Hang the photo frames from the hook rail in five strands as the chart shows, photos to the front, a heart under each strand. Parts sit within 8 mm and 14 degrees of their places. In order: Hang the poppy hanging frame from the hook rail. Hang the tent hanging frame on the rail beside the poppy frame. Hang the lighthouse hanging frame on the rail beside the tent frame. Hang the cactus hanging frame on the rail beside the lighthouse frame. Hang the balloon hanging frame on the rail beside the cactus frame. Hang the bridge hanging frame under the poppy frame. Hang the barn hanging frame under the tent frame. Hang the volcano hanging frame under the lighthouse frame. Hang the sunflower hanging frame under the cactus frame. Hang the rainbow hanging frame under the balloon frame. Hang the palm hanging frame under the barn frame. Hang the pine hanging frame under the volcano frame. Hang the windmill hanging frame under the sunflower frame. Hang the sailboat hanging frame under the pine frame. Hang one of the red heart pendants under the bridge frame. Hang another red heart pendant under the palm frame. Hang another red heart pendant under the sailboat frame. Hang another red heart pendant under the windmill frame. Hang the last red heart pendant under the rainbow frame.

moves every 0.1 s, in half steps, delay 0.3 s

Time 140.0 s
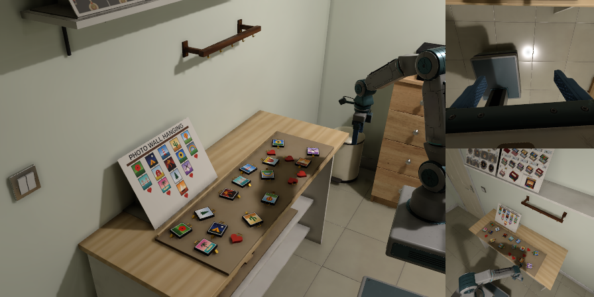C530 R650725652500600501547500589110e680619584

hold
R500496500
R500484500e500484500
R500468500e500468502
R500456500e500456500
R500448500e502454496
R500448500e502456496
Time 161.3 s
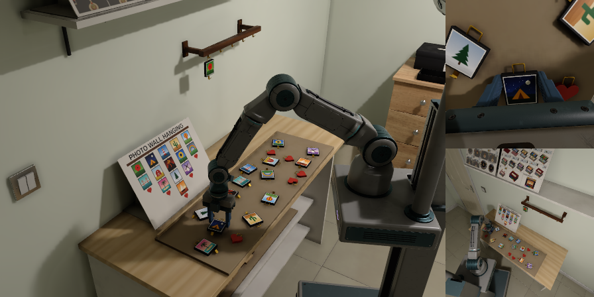C530 R500759554500600500592500461057e552632556

R514406594509472528500
R513410600513464534500
R513414604517460538500
R513416606523458539500
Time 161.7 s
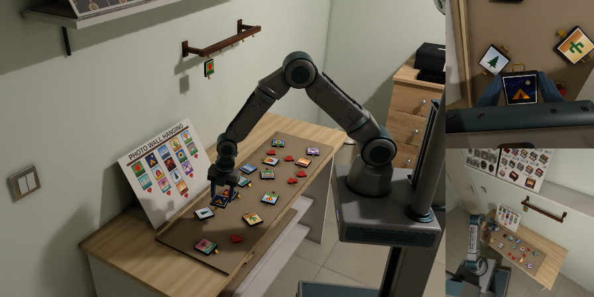C530 R502739569488599502595512472057e564616563

R511418608527460537500
R511418608531460535500
R513418612537462531500
R513418614543466529500
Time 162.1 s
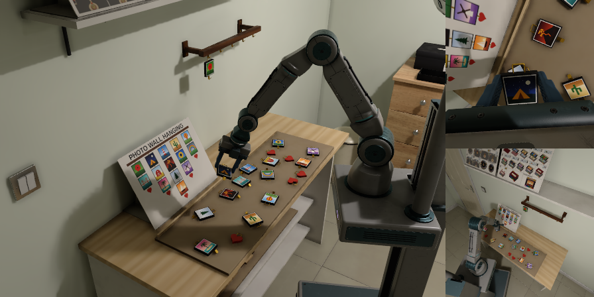C530 R505720591459591508591540504057e583602574

R513420612545470527500
R513420614549472525500e550488509
R515420618553476523500
R513418616556482519500
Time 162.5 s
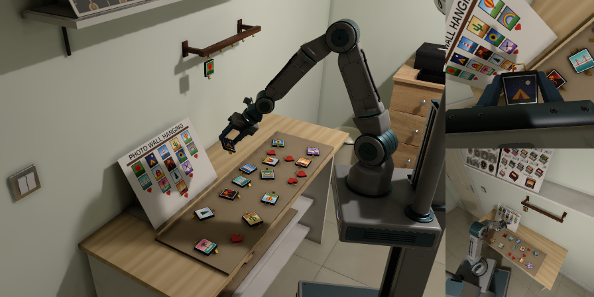C530 R508703615437575518575553540057e601596584

R513418618558488518500
R513418618560492516500
R511416618560498516500
R509416618558502514500
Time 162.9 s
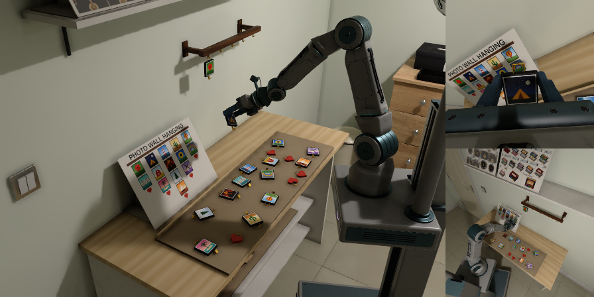C530 R511685639423554532558541571057e609593585

R505416616550504509500
R501418612540504507500
R493420600526504505500
R482426584516504504500
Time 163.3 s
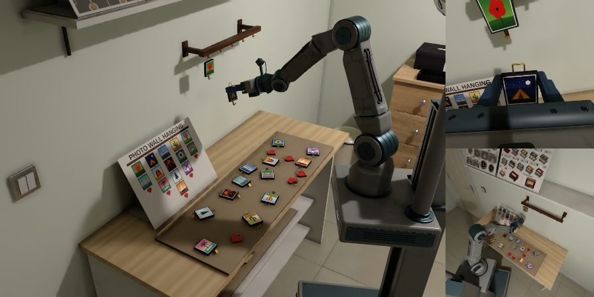C530 R513668664417529548554513583057e608594586

R479444555
R479466529
R488484510
hold
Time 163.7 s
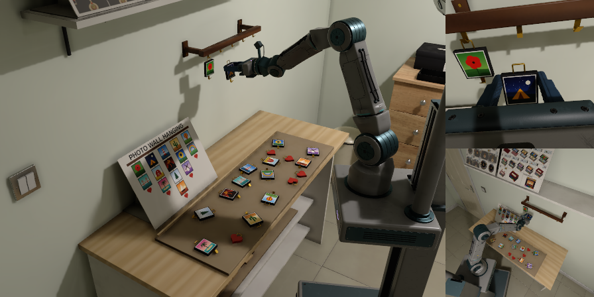C530 R511652684418517555556500583057e606597592

R500500500502500500500
hold
hold
R500486500
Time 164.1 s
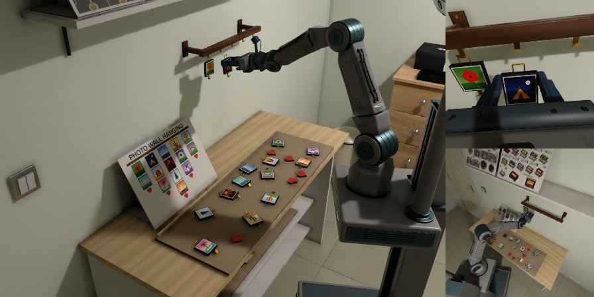C530 R508648686418517555556500583057e605598594

R498472500
R496470502
R492478506
R486488510
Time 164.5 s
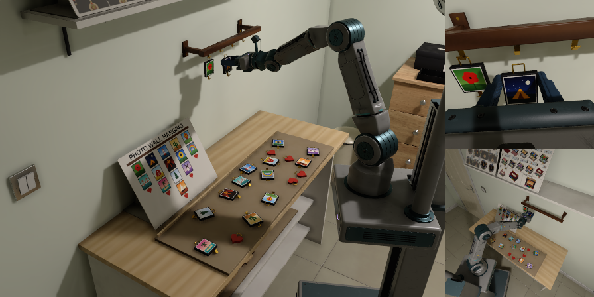C530 R508647687418517555556500583057e606598594

R484496510
R486502508500500502500
R490506506502500504500
R492508506506500510500
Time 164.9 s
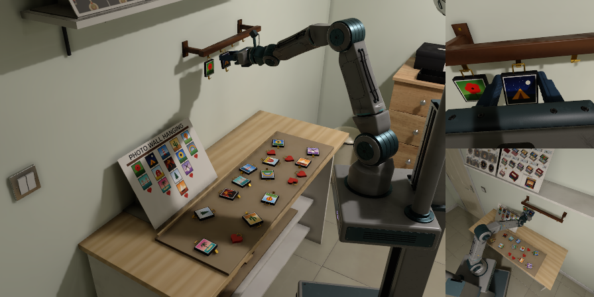C530 R506643688418517555556500583057e606597594

R494510506510500514500
R494510504510500514500
R496506504510500514500
hold
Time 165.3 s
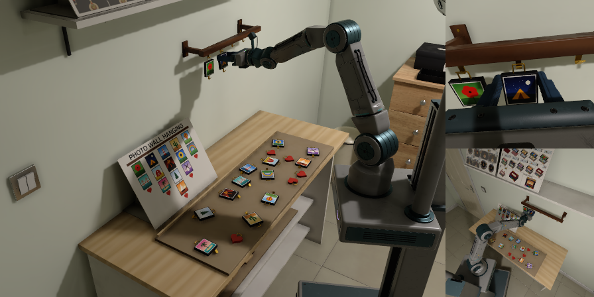C530 R504644689417511555556500583057e603599595

hold
hold
R500500498
hold
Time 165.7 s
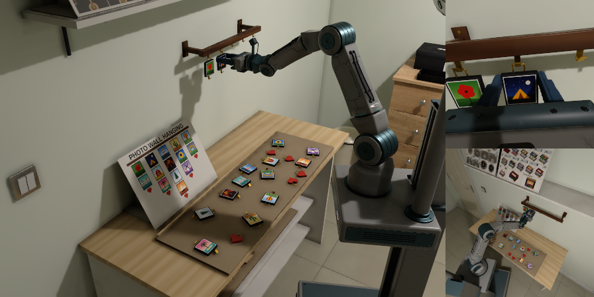C530 R503645690417502556556500583057e600601598

R500500500500500500514
hold
hold
hold
R506500494
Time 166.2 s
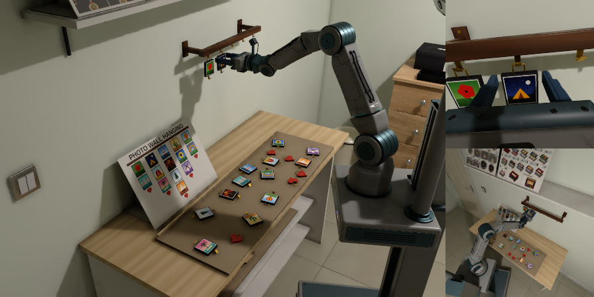C530 R503645690417502556556500583071e600601598

R518500486
R539512473498502500500
R559534456494502500500
R563564446480504497500
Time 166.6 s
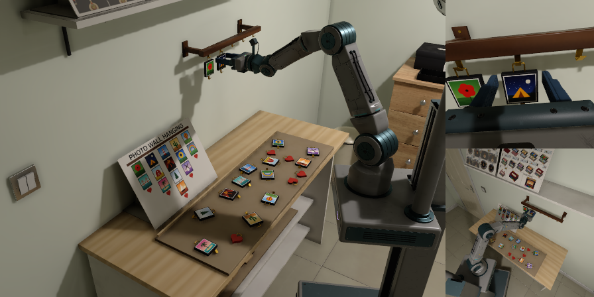C530 R504645689417502556556500583071e600601597

R557594447456508495500
R547616451436514490500
R539624457424520488500
R533626461418528488500
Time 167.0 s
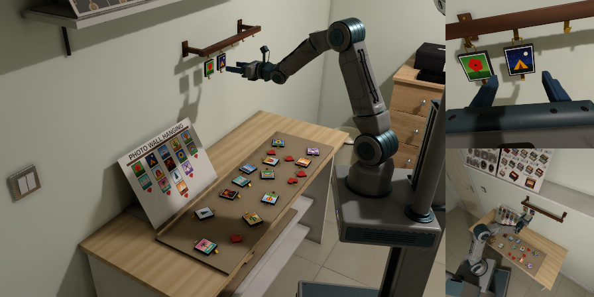C530 R516655680418509557558508581071e605597592

R529626463418534486500
R527628465422540482500
R525628465426544480500
R523628465428548480500
